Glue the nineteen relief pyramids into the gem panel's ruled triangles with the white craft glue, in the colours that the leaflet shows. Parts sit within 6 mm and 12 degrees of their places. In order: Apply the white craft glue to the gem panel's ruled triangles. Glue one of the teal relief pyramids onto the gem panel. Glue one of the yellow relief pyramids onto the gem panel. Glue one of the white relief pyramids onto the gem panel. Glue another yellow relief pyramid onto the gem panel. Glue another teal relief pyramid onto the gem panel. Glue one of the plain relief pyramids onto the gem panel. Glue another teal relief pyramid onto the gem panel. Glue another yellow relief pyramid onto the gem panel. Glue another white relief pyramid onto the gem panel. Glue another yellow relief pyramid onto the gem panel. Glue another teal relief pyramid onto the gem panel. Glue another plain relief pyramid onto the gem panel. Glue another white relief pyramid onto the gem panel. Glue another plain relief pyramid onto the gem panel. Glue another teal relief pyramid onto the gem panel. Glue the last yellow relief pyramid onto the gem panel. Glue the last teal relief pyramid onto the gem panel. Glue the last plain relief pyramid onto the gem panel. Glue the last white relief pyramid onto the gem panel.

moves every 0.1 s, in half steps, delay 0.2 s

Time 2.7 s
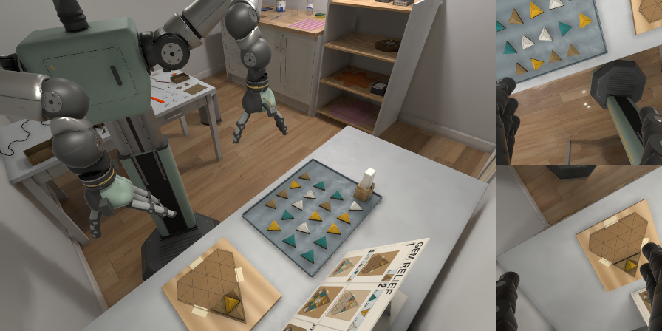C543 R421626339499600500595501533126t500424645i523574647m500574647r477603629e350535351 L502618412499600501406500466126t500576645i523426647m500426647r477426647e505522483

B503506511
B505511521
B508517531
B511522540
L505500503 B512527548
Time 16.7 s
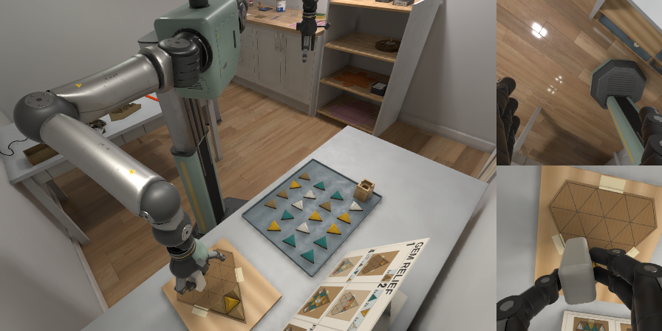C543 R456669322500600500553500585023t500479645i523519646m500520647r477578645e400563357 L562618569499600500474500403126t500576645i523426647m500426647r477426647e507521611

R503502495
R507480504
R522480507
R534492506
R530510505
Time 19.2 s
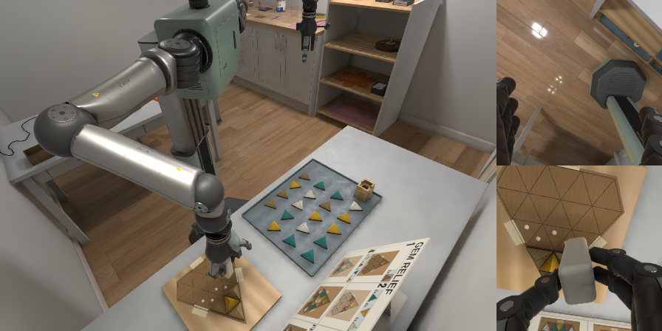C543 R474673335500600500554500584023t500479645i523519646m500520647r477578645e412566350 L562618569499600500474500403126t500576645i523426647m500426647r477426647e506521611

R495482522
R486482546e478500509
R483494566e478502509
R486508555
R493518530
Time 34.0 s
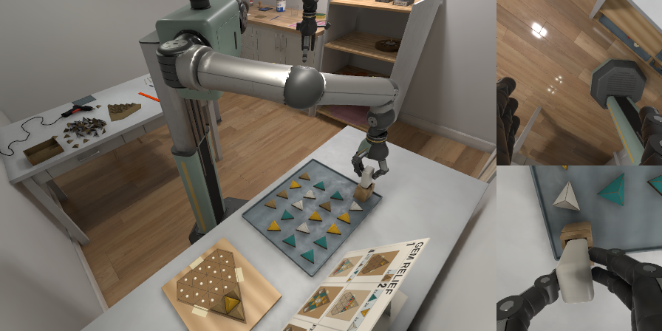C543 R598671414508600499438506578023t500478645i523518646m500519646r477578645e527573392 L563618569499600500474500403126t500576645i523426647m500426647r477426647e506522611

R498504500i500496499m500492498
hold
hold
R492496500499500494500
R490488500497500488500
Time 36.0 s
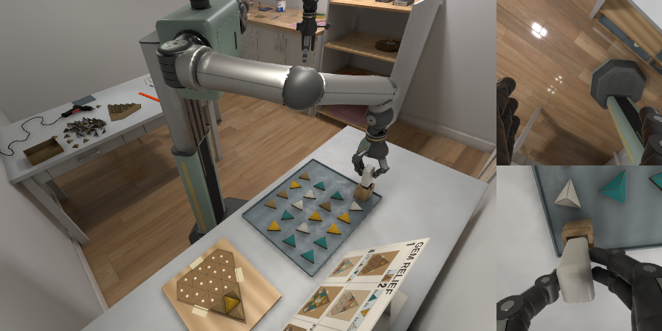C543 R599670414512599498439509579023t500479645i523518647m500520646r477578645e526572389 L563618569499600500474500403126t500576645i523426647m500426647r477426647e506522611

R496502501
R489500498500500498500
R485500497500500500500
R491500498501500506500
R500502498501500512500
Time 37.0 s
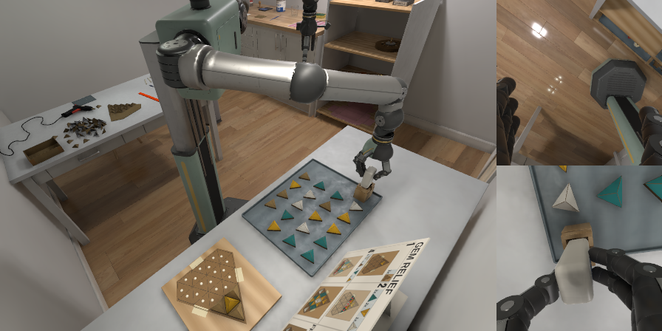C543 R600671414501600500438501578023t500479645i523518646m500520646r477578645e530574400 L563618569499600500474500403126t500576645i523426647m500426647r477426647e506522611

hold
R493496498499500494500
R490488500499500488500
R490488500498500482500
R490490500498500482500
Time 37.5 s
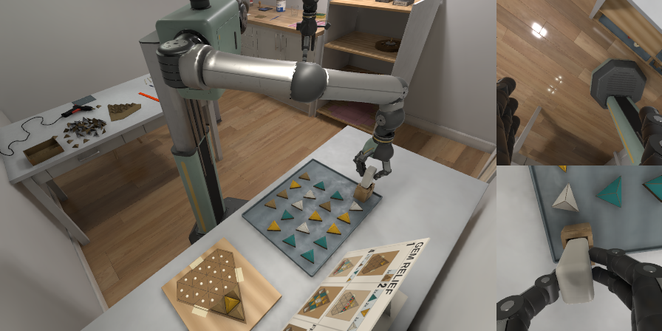C543 R600671414502600499438502578023t500479645i523518647m500520646r477578645e531574401 L563618569499600500474500403126t500576645i523426647m500426647r477426647e506522611

R492494500499500488500
R496496499
hold
hold
hold
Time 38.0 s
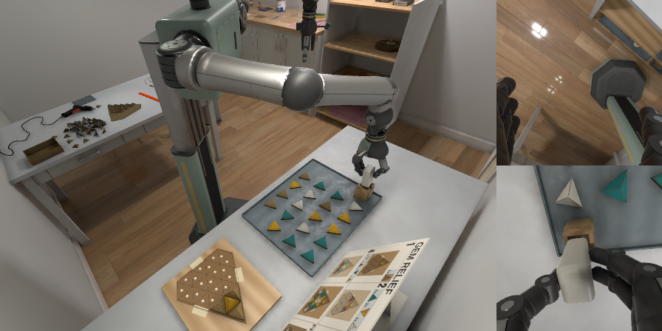C543 R599670414513599498438510578023t500479645i523518647m500520646r477578645e526573389 L562618569499600500474500403126t500576645i523426647m500426647r477426647e505522611

hold
R497498497
R499500496500500502500
R498502499
R496502501
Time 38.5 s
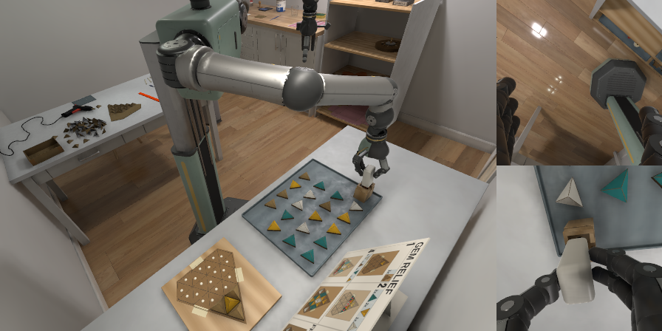C543 R599670414512599498438509578023t500479645i523518647m500520646r477578645e526573389 L563618569499600500474500403126t500576645i523426647m500426647r477426647e506522611

R487502499
R479500499
R485500497501502504500
R499502496503500512500
R510506498502500518500
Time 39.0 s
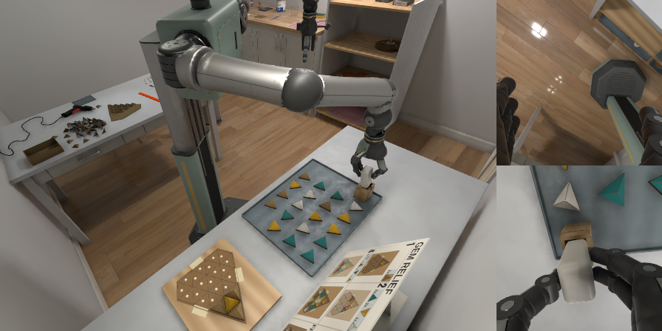C543 R597671414511599498438509578023t500479645i523518647m500520647r477578645e525573388 L563618569499600500474500403126t500576645i523426647m500426647r477426647e506522611

R516508500502500518500
R511506503
hold
R495504497500500500500
hold
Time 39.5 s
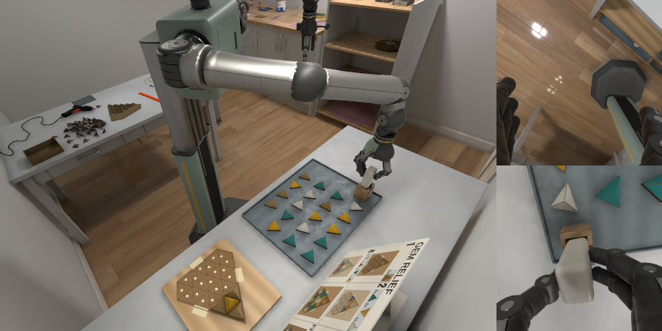C543 R600671414500600500438500579023t500479645i523518646m500520646r477578645e531575402 L563618569499600500474499403126t500576645i523426647m500426647r477426647e506522611

hold
R494496501499500494500
R493488504497500486500
R490486500496500482500
R490488500498500482500
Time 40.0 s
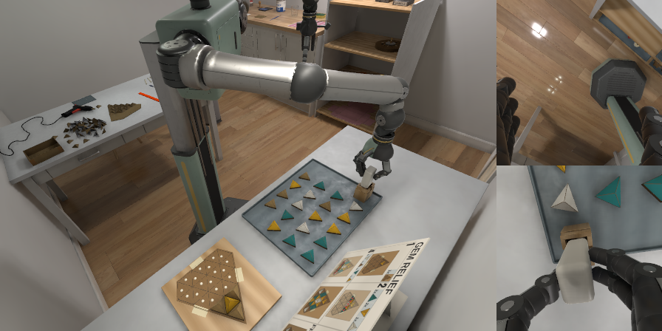C543 R600671414502600499438502579023t500479645i523518646m500520646r477578645e531575401 L563618569499600500474500403126t500576645i523426647m500426647r477426647e506522611

R492494500499500488500
hold
hold
hold
hold
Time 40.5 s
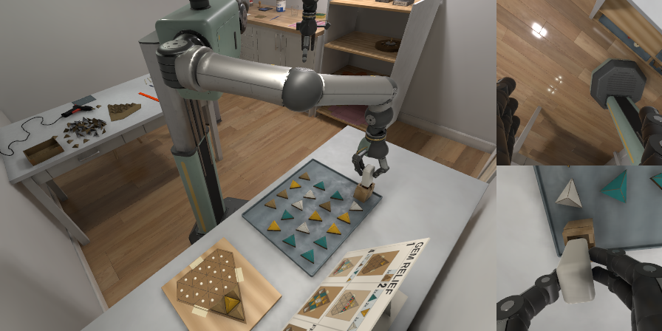C543 R599669414513599498439510578023t500479645i523518647m500520647r477578645e526573389 L562618569499600500474500403126t500576645i523426647m500426647r477426647e506522611

hold
R497498495
R499500494502498500500
R497504497
R495504497
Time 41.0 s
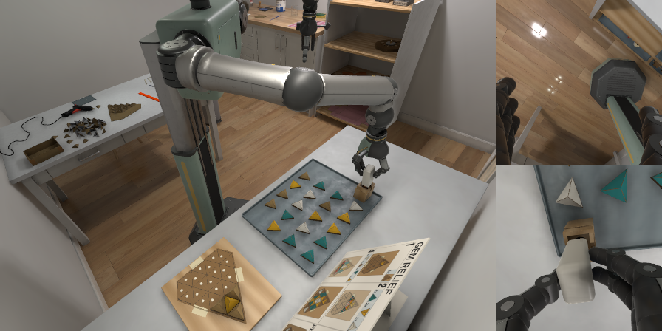C543 R599670414512599498439509578023t500479645i523518647m500520647r477578645e526573389 L563618569499600500474500403126t500576645i523426647m500426647r477426647e506522611

R487500499
R479498499
R485500497501500506500
R499502496501500512500
R512508499502500518500
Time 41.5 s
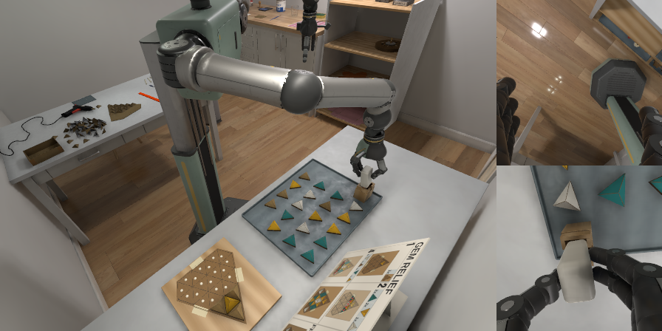C543 R597670414512599499438509578023t500479645i523518647m500520647r477578645e525573387 L563618569499600500474500403126t500576645i523426647m500426647r477426647e506522611

R516508500502500518500
R511504502t500510496m500492498
R500502502500500502500
R495504497
hold
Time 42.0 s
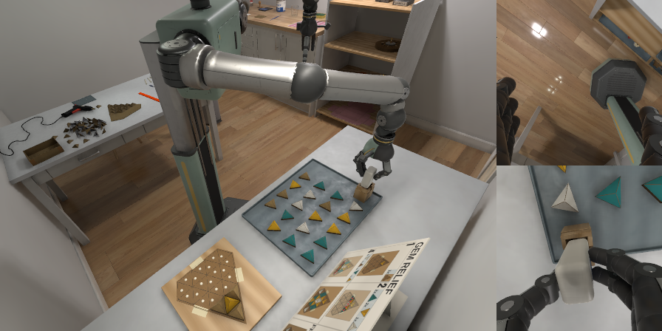C543 R600671414500600500438500578023t500479645i523518646m500520646r477578645e531575401 L563618569499600500474499403126t500576645i523426647m500426647r477426647e506522611

hold
R494496499499500494500
R492488502497500488500
R492486500498502482500
R492488500498502482500
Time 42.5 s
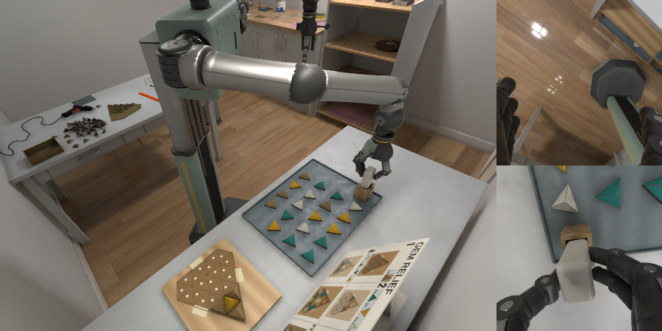C543 R599671414502600500438502578023t500479645i523518647m500520647r477578645e530575400 L563618569499600500474499403126t500576645i523426647m500426647r477426647e506522611

hold
R496496499499500496500
R498498500
R498498500
hold
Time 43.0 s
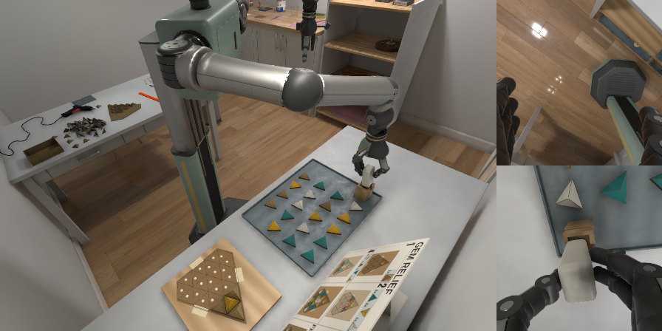C543 R599669414512599498439509578023t500479644i523519647m500520647r477578645e526573389 L562618569499600500474500403126t500576645i523426647m500426647r477426647e506522611

hold
R498500499
R500502498502500500500
R500504500
R496502499
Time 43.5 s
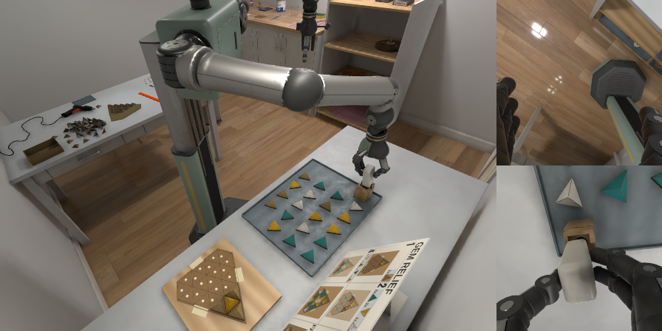C543 R599670414512599498439509579023t500479644i523519647m500520647r477578645e526573389 L563618569499600500474500403126t500576645i523426647m500426647r477426647e506522611

R485500499
R479498499
R487500497501500504500
R499502496503498512500
R510506498502498518500
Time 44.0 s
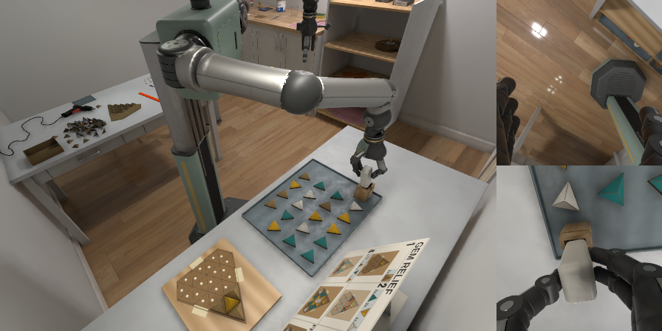C543 R597671414512599499439509579023t500479644i523519647m500520647r477578645e525574387 L563618569499600500474500403126t500576645i523426647m500426647r477426647e506522611

R516508500502500518500
R511504502
hold
R495504497500500500500
hold
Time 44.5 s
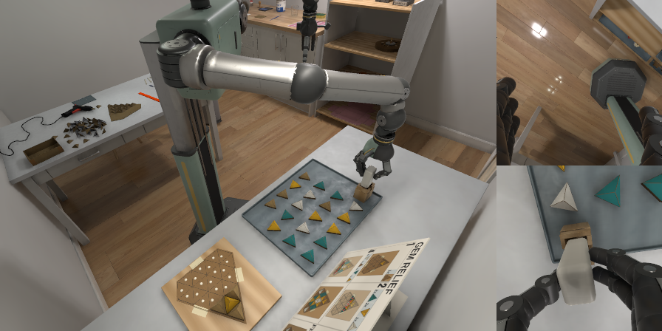C543 R600671414500600501438500578023t500479644i523518646m500520647r477578645e531575401 L563618569499600500474499403126t500576645i523426647m500426647r477426647e506522611

hold
R496496499497500495500
R492488502497500488500
R492486500496500482500
R489490498496500482500
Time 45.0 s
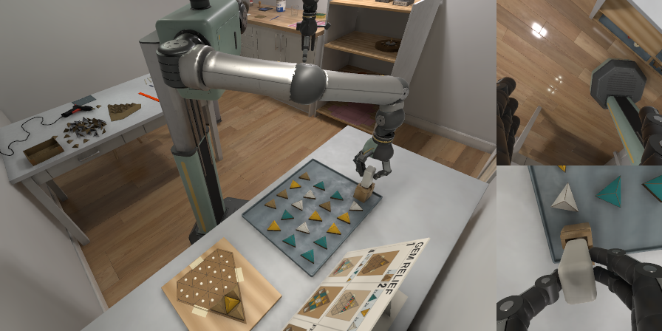C543 R600671414502600499438502578023t500480644i523519647m500521647r477578645e530575401 L563618569499600500474500403126t500576645i523426647m500426647r477426647e506522611

R492494500499502488500
hold
R498498500
hold
hold
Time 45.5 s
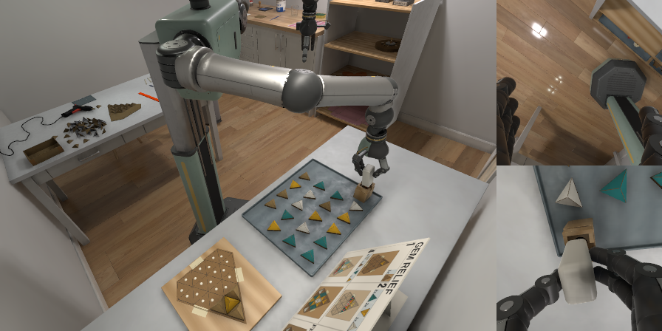C543 R599669414512599498439509579023t500480644i523519647m500521647r477578645e526574389 L562618569499600500474500403126t500576645i523426647m500426647r477426647e506522611

hold
R499496494501506506500
R502498493503514512500
R503500497504518516500
R501500498503516514500e527498559
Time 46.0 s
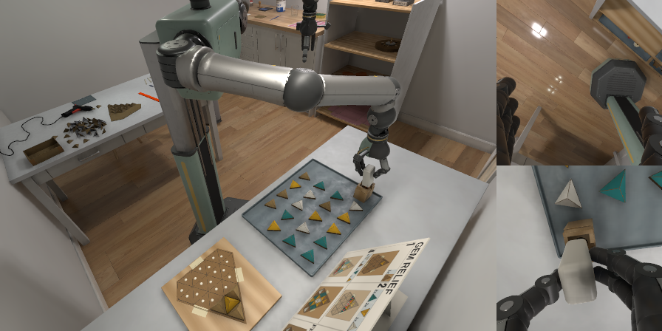C543 R599669414509600498441507581023t500480644i523519647m500521647r477578645e526574390 L562618569499600500474500403126t500576645i523426647m500426647r477426647e506522611

R501498498500510508500
hold
R493498498500500500500
hold
R496498499500498500500
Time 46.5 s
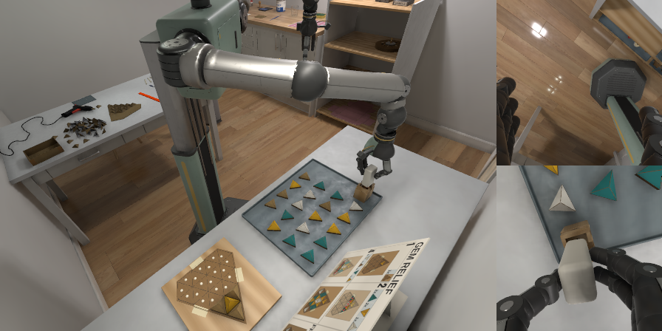C543 R600670414501600499449501586023t500480644i523519647m500521647r477578645e531574401 L563618569499600500474499403126t500576645i523426647m500426647r477426647e506521611

R497504503499488506500
R499508504499478513500
R501504504498484509500e517512572
R499502502499494502500
R493506496
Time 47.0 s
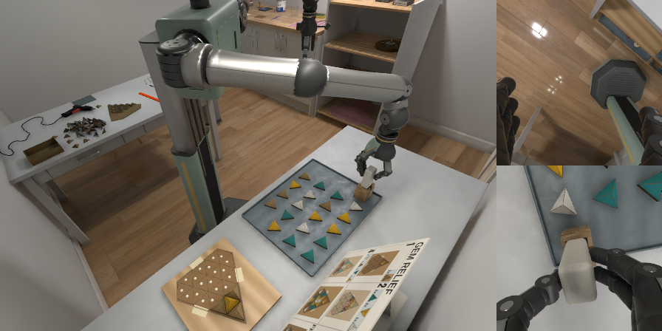C543 R601671414495600499441498581023t500480644i523519647m500521647r477578645e533575409 L563618569499600500474500403126t500576645i523426647m500426647r477426647e506521611

R491508496
hold
hold
Rt500508497i500494498m500490497
hold
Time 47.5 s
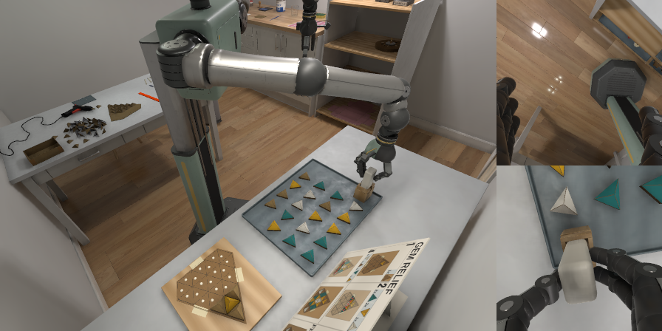C543 R601673414495600498440498580023t500480644i523519647m500521647r477578645e533576412 L563618569499600500474500403126t500576645i523426647m500426647r477426647e506522611

hold
hold
hold
hold
hold
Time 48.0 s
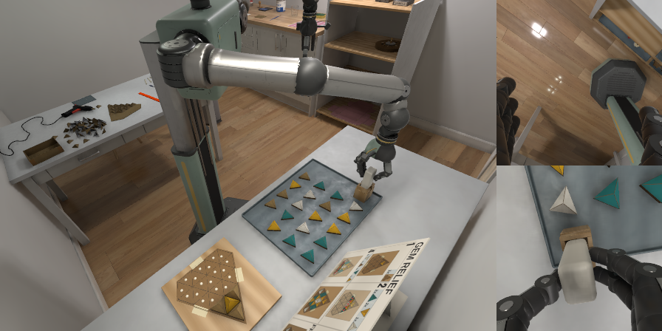C543 R601673414495600498440498580023t500479644i523519647m500520647r477578645e533576412 L563618569499600500474500403126t500576645i523426647m500426647r477426647e506522611

R494506499
R494514499t500506498i500496499m500493498
R494510499t500502500i500499500m500498500
R494502499t500499500i500501500m500501500
hold
Rt500499500i500501500m500501500
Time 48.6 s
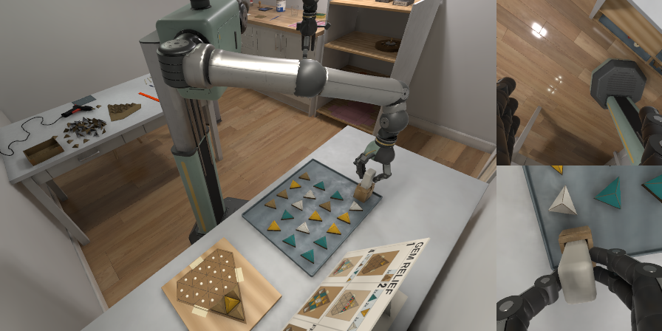C543 R601675414495600498440498580024t500479644i523519647m500521647r477578645e534578413 L563618569499600500474500403126t500576645i523426647m500426647r477426647e506522611

Rt500499500i500501500m500501500
Rt500497500i500503500m500503500
Rt500492500i500507500m500506500r500508496
Rt500491500i500509500m500507500r500516491
Rt500493500m500506499r500517490
Rr500515490
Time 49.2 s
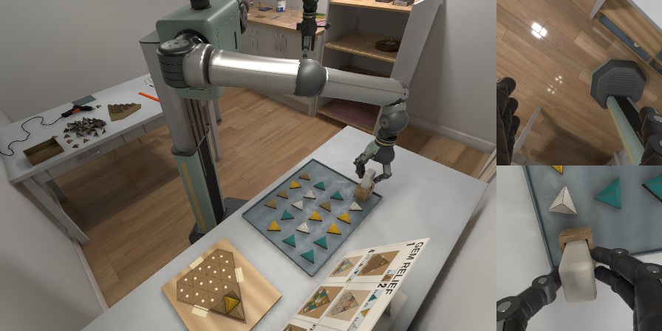C543 R601675414495600498440498580031t500475645i523523647m500524647r477579644e533578413 L563618569499600500474500403126t500576645i523426647m500426647r477426647e506522611

Rr500511492
R490498494r500507494
R472492478r500504496
R451484460500498500500
R437486460502490500500r500504496
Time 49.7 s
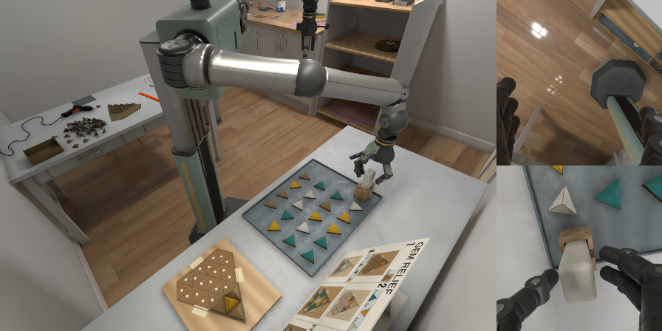C543 R600675414495600498440499580044t500468645i523530647m500530646r477601631e533578412 L563618569499600500474500403126t500576645i523426647m500426647r477426647e506522611

R432498473502480500500t500502500i500497499m500499500r500504496
R439514502501470498500t500505500i500494499m500496500
R453526528501464498500e483498473
R459532536501462498500t500505500i500495500m500496500
R459534536501462498500t500505500i500496500m500496500
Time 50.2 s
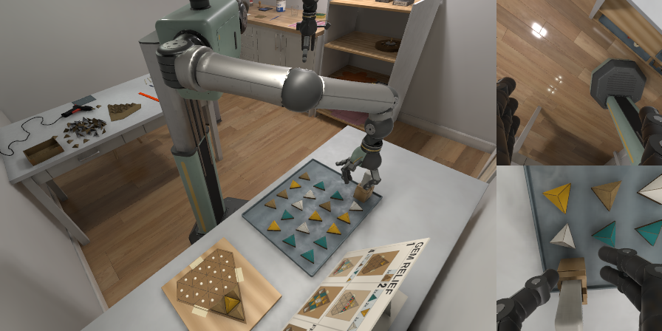C543 R586674408496600498429499571042t500470645i523528646m500529646r477599633e525573387 L562618568499600500474500403126t500576645i523426647m500426647r477426647e506522611

R457534535504462499500t500505500i500496500m500496500
R454532538504462499500m500496500
R443530545501462498500t500502500i500499500m500499500r500504496
R438526550501464498500t500505498i500497499m500497499r500502498
R439518554504468499500t500501500i500500501m500498500r500504496
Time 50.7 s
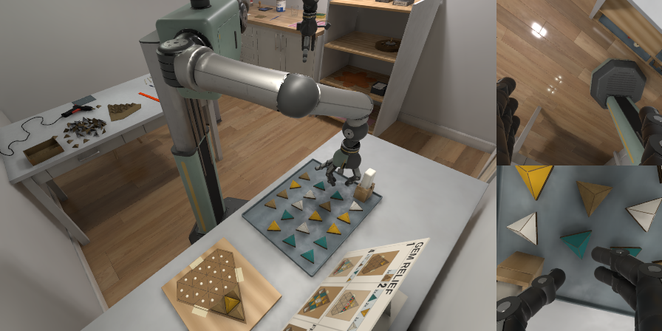C543 R575684418498600499409499541029t500476645i523521646m500523646r477598633e522574384 L563618569499600500474499403126t500576645i523426647m500426647r477426647e506521611

R446510548502476500500t500502500i500499500r500504496
R467504526502488500500t500504499i500497499m500497499r500502498
R487502507t500499501i500501500m500500501r500507494
hold
R498498499500500500500t500497501i500502501m500501501r500507494
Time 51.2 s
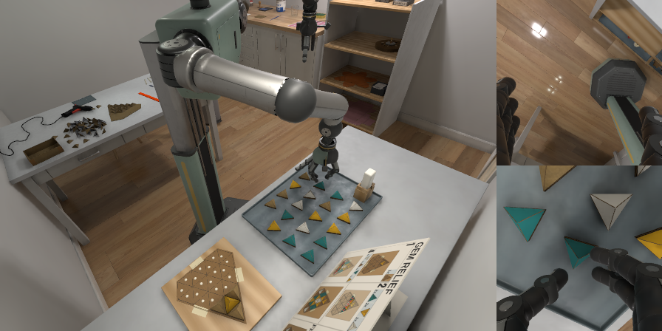C543 R561688430500600500401500517024t500479644i523520646m500521646r477597634e522577383 L563618569499600500474499403126t500576645i523426647m500426647r477426647e506521611

R498500499r500502498
R496516499
R495532497
R497536497
R497530497e508514515
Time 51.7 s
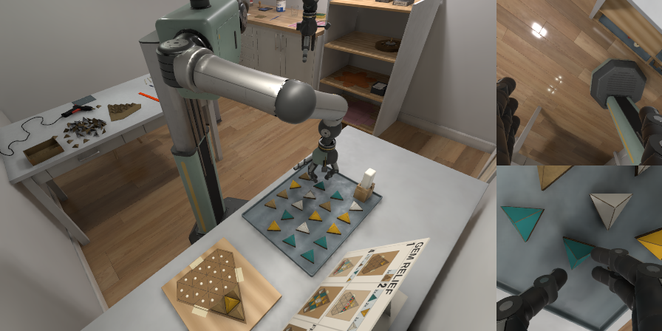C543 R561690430500600500401500517026t500478645i523521647m500521647r477602629e522578383 L563618569499600500474500403126t500576645i523426647m500426647r477426647e506521611

R498518499e507504511
Re503504505
hold
Rt500502500i500498500m500498500
Rt500505500i500495500m500495500
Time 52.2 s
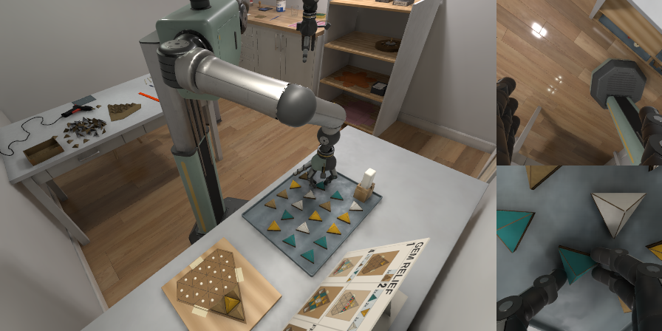C543 R561697430500600500401500517026t500478645i523521647m500521647r477602629e522581385 L563618569499600500474500403126t500576645i523426647m500426647r477426647e506522611

Rm500495500
Rt500505500i500495500m500495500
Rt500502499i500499499m500499499
Rt500505498i500497498m500496498r500497503
R498494499r500494505
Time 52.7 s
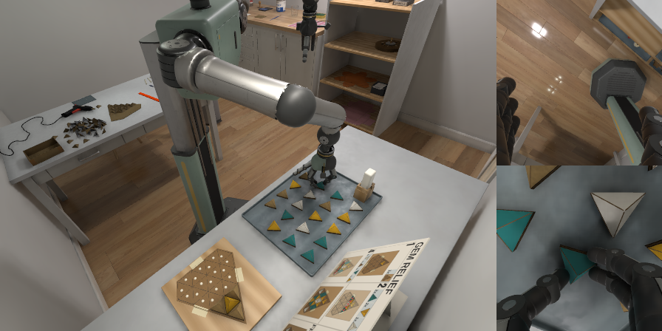C543 R561697430500600500401500517019t500481645i523517647m500518647r477602629e522581385 L563618569499600500474500403126t500576645i523426647m500426647r477426647e506522611

R495468497t500506498i500496499m500495499
R491440490500504500500r500495504
R472446468498518500500r500495504
R450466446500530500500i500496499r500494504
R439484432500536500500
